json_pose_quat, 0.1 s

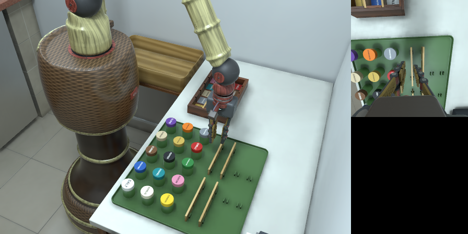R 598 -142 836, 0 1 -100, 100 -7 0, 24. Camera 763 -1011 1702, -26 70 -66, 94 35 0
{"arm": {"position": [0.598, -0.142, 0.836], "rotation": [0.004, -0.730, -0.684, -0.003], "gripper": 0.024}}

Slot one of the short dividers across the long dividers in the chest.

{"arm": {"position": [0.605, -0.163, 0.825], "rotation": [-0.001, -0.730, -0.683, -0.001]}}
